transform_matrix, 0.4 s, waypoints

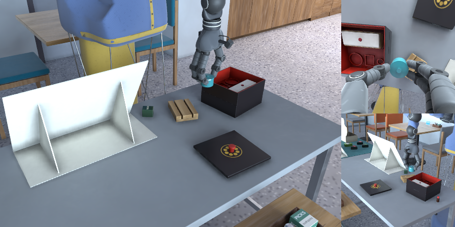R 678 -130 153, -4 5 -100, -1 -100 -5, 39, tips 0 -31 176, 15 30 177, -15 31 177. Camera 1361 -988 653, -61 60 -52, 70 71 0
matrix: 0.999 -0.006 -0.040 0.678 -0.004 -0.999 0.049 -0.130 -0.040 -0.049 -0.998 0.153; gripper: 0.039; thumb: 0.000 -0.031 0.176; index: 0.015 0.030 0.177; middle: -0.015 0.031 0.177

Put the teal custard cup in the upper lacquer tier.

matrix: 0.911 0.401 -0.091 0.667 0.408 -0.909 0.080 -0.043 -0.051 -0.111 -0.993 0.159; gripper: 0.025; thumb: 0.000 -0.013 0.171; index: 0.015 0.017 0.174; middle: -0.015 0.016 0.174
